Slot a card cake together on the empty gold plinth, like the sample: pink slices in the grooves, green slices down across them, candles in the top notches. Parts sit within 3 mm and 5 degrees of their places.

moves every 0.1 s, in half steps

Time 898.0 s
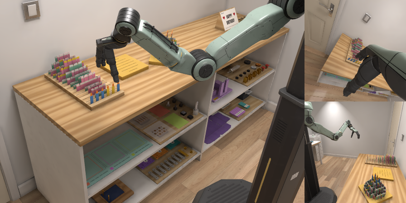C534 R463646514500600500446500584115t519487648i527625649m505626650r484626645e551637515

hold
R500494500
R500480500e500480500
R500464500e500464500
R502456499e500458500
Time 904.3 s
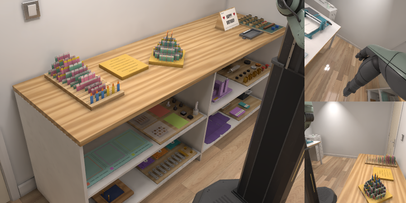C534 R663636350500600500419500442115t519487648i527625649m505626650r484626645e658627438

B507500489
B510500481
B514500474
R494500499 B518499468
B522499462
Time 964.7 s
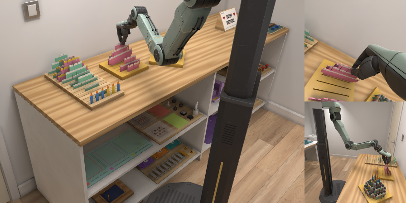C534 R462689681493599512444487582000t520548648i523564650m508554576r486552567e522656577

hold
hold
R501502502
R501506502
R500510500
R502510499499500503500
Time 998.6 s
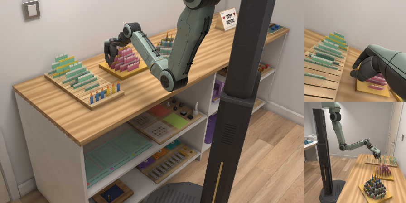C534 R447696628480598497444492583000t519543649i522569650m508552590r487549579e530670545

R448528417495500506500
R453534423495500506500
R461542435495500506500
R474544455
R488538479
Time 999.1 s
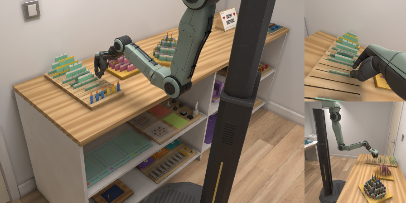C534 R437706611476597493445492583000t519543649i522569650m508552590r487549579e533671536

R497528495
R500514500
hold
hold
hold
hold
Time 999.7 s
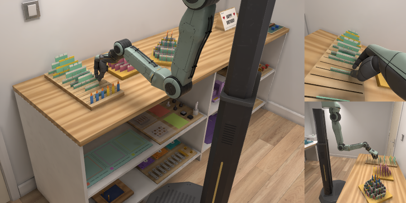C534 R436709611476597493445492583000t519543649i522569650m508552590r487549579e534672536

R500516500
R500532500
R502536499
R500528500
R500516500
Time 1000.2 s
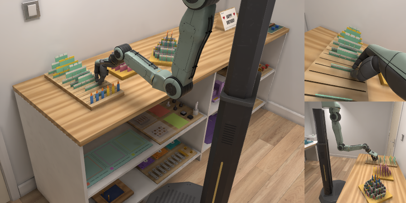C534 R437716611476597493445492583000t519543649i522569650m508552590r487549579e534672535

hold
hold
Rt500501500i500499500
Rt500505500i500496500
hold
Ri501495500
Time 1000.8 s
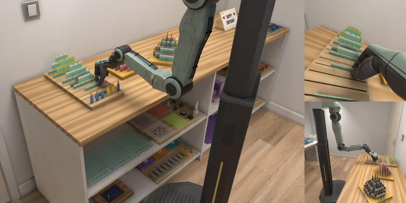C534 R437717611476597493445492583000t519547649i522566650m508552590r487549579e534672535

R500498500t500504500i501495500
R500492500t501503499i501496499
R500484500t501509497i501492496m500500497r500500497
R500478500t501514494i502486493m500499496
R500474500t502516494i502488494r500500496
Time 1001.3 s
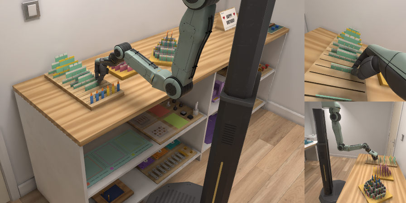C534 R437713611476597493445492583000t519549648i522564650m508552586r487549577e534672535

R500460500t502515495i503485495m500500496r500500497
R500448500i503485495m500500496r500500497
R500454500m500500496r500500497
R500466500i502485494m500500496r500501497
R500482500
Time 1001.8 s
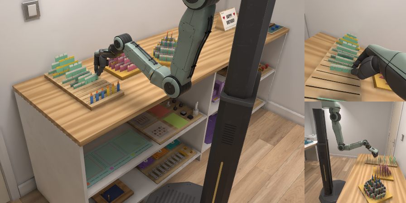C534 R436702611476597493445492583000t520549648i524564650m508552581r487549572e533671536

Rm500500496r500501497
hold
R500500500m500501497r500501497
R501496502
R506484508500504500500
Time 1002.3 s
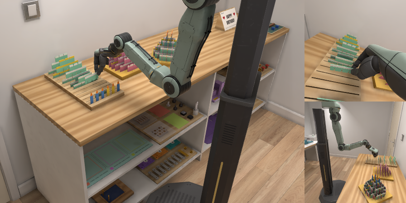C534 R437701611476597493445492583000t520549648i524564650m508553577r486551568e533671537

R514470517500512500500t502514495m500501499r500501499
R523466530500522500500
R531470542500528500500
R535474548500532500500
R538478552500536500500
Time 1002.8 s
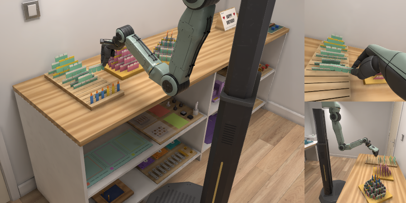C534 R444693622474597499467492594000t520549648i524564650m508554576r486552568e531671539

R539482551500536500500
R539482551500536500500
R538482552500536500500
R538484552501536497500
R538484552501536497500t503514495
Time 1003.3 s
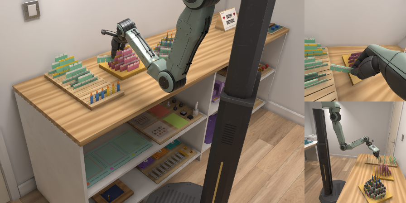C534 R455688637475597507501493600000t520549648i524564650m508554576r486552568e528670544

R537484550500536500500
R537484550500536500500
R538484552502536499500
R538482552502536499500
R538484552499536498500
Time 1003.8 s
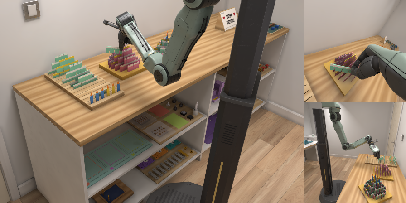C534 R466683651479597515535493593000t520549648i524564650m508554576r486552568e523667552

R538486552499536498500
R538486552502536499500
R535488551502534499500
R535490551500534500500
R538494552500536500500
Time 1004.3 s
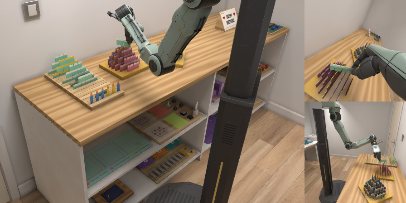C534 R476680666485597521564493576000t520549648i524564650m508554576r486552568e517661563

R538496552502536499500
R538502552501536497500
R535512551499534498500
R529536543500530500500
R524558532502524499500t504514495
